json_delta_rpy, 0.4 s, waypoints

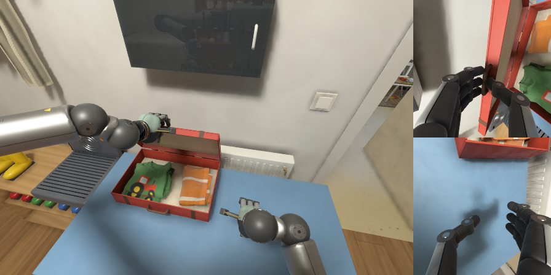R 464 -52 111, 47 6 -88, 88 -7 46, 49, tips 0 -13 145, 23 54 147, 0 54 147, -23 54 147. L 633 294 356, 85 0 -52, -52 0 -85, 4, tips 0 15 144, 23 -5 146, 0 -6 146, -23 -6 146. Base. Head 12 41. Camera 137 20 773, 74 16 -66, 21 -98 0

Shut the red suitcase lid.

{"right": {"position": {"x": -0.2, "y": 0.0, "z": 0.0}, "rotation": {"roll": 0.0, "pitch": 0.0, "yaw": 0.1}, "thumb": {"thumb_x": 0.0, "thumb_y": -0.2, "thumb_z": 0.1}, "index": {"index_x": 0.0, "index_y": -0.4, "index_z": 0.1}, "middle": {"middle_x": 0.0, "middle_y": -0.5, "middle_z": 0.1}, "ring": {"ring_x": 0.0, "ring_y": -0.2, "ring_z": 0.1}}, "left": {"position": {"x": -39.6, "y": -0.8, "z": -21.6}, "rotation": {"roll": 0.0, "pitch": -2.1, "yaw": 0.1}, "grip": 0.00, "thumb": {"thumb_x": 0.0, "thumb_y": -7.9, "thumb_z": -3.4}, "index": {"index_x": 0.0, "index_y": 4.1, "index_z": -1.2}, "middle": {"middle_x": 0.0, "middle_y": 3.7, "middle_z": -1.5}, "ring": {"ring_x": 0.0, "ring_y": 4.3, "ring_z": -1.6}}}
